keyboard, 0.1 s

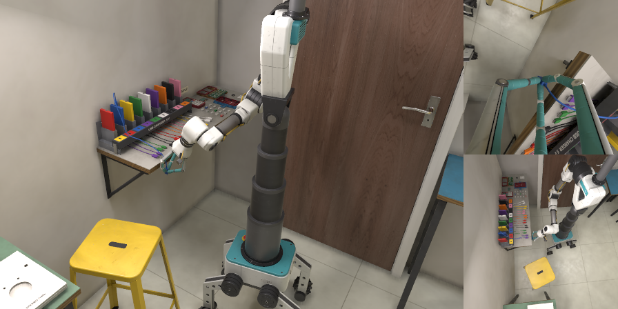R -240 963 1434, -44 86 27, -73 -52 45, 4, tips 0 -7 198, 9 5 199, -7 3 199. Base. Camera 1737, 2 52 85, 100 -4 0

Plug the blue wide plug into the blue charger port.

> z6
